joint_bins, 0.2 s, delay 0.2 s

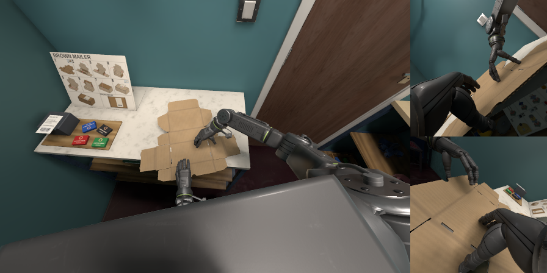R joints 36 30 -58 77 85 -64 -62, 444 -81 15, -13 3 -99, -1 100 3, 81, tips 13 -11 103, 18 88 105, 4 90 104, -10 90 103, -24 87 86. L joints -14 24 -61 107 -82 -58 94, 322 30 36, 64 -5 -77, -76 7 -64, 69, tips 13 2 104, 18 -79 106, 3 -79 106, -10 -80 102, -23 -79 90. Torso joints 816. Base. Camera 116 -13 670, 50 -10 -86, -19 -98 0

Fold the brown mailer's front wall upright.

128 128 128 128 128 128 128 255 128 128 128 128 128 128 128 127 128 128 128 128 128 128 128 128 128 128 128 128 128 127 177 128 127 128 128 128 128 128 128 128 128 128 128 128 128 128 128 128 128 128
